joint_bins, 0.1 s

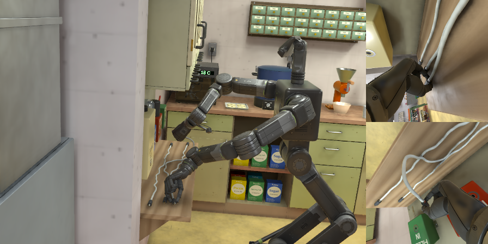R joints 94 19 -119 85 50 -81 -7, 571 -214 133, 31 -91 -29, 49 41 -77, 4, tips 13 33 124, 16 59 125, 6 45 62, -11 43 56, -22 42 51. L joints 66 39 -96 81 19 -83 58, 545 364 13, -12 67 -73, -98 -18 0, 5, tips 15 -33 124, 16 -60 125, 7 -45 63, -10 -42 56, -22 -41 51. Torso joints 296. Base. Camera 457 2012 794, 4 -97 -25, -100 -6 6

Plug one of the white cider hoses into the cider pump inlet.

128 121 127 124 131 126 116 0 128 128 128 128 128 128 128 128 128 128 128 128 128 128 128 128 128 128 128 128 128 128 0 128 128 128 128 128 128 128 128 128 128 128 128 128 128 128 128 128 128 128
